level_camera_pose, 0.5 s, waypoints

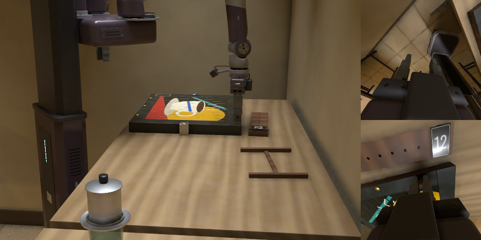R 199 396 1552, 0 100 0, -19 0 -98, 13. L -338 269 2009, 0 100 0, 56 0 -83, 50. Base. Camera 456, 0 26 96, 100 0 0
R550599638500600500481500402013 L415567752500600500556500417050 B500500500

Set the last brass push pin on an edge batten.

R550601638500600500482500402000 L415567752500600501556501417050
